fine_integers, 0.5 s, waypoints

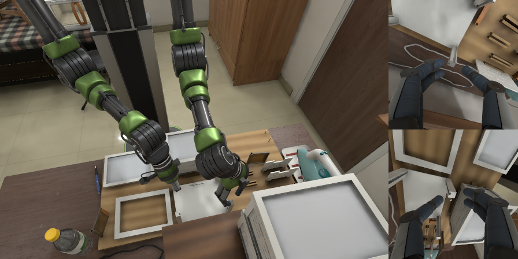R 511 99 148, -20 4 -98, -92 -36 17, 38, tips 0 -28 146, 12 27 147, -12 28 147. L 621 289 153, 21 1 -98, -33 94 -7, 32, tips 0 25 146, 12 -24 147, -12 -24 146. Base. Camera 830 126 842, -59 11 -80, 20 98 -1
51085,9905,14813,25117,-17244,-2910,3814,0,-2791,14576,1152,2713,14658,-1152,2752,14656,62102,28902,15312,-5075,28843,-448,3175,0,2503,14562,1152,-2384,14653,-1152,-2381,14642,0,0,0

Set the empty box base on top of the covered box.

51014,9930,14842,25115,-17245,-2907,2478,0,-2200,14445,1152,2199,14629,-1152,2237,14627,63289,28813,15000,-5042,28771,-459,3185,0,2509,14558,1151,-2395,14647,-1152,-2391,14636,0,2,-1
